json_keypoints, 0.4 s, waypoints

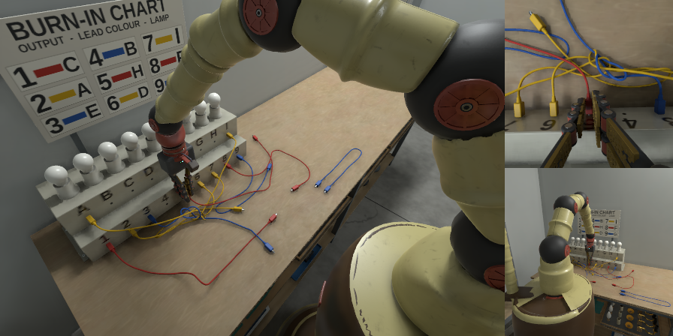R 678 -113 50, -5 2 -100, 29 96 0, 12. Base. Camera 279 290 688, 28 -66 -70, -91 -41 2
{"arm": {"points": [683.7, -115.3, 170.3, 673.2, -128.8, 50.4, 682.4, -98.2, 50.4]}, "base": [0.0, 0.0, 0.000]}

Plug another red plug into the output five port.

{"arm": {"points": [677.4, -114.7, 168.1, 666.5, -133.6, 48.1, 679.1, -91.4, 48.4]}, "base": [-0.3, 0.1, 0.000]}
